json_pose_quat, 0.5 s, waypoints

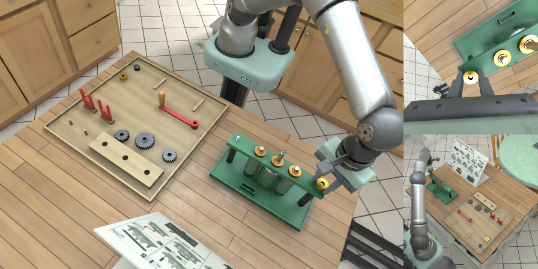R 489 476 148, 0 0 -100, -43 -90 0, 28. Base. Camera 924 331 718, -54 -24 -81, -54 84 10
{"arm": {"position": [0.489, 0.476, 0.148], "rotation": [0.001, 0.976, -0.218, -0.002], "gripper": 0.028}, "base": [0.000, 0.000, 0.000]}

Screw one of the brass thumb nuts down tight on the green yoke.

{"arm": {"position": [0.490, 0.476, 0.147], "rotation": [0.000, 0.703, -0.711, 0.000], "gripper": 0.001}}
